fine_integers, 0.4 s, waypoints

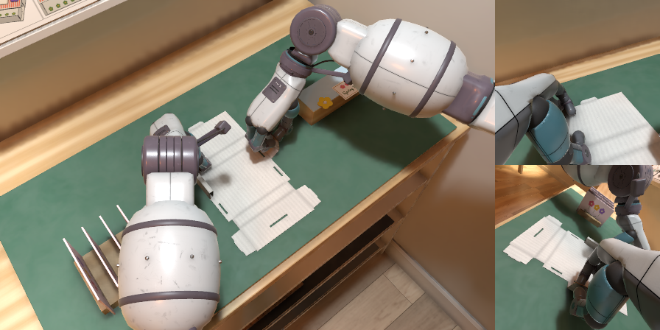R 701 -164 833, 0 -3 -100, 2 100 -3, 0, tips 24 48 134, 28 67 136, 9 54 93. L 803 -26 809, 3 -34 -94, -100 -2 -3, 20, tips 26 -30 131, 25 -86 134, 9 -54 91. Base. Camera 301 190 1579, 44 -31 -84, -61 -79 -2
70063,-16409,83284,281,31409,-449,0,2428,4776,13354,2755,6656,13552,880,5425,9260,80325,-2583,80853,20615,-20310,3921,1976,2567,-3011,13110,2526,-8648,13431,854,-5405,9109,0,0,0

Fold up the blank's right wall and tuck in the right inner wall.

70220,-16713,83186,279,31102,-4429,55,2628,6176,12454,3085,5120,12566,884,5362,8565,80349,-2552,79833,20529,-20410,3904,2210,2475,-2844,13307,2470,-8734,13498,857,-5411,9023,-31,4,6
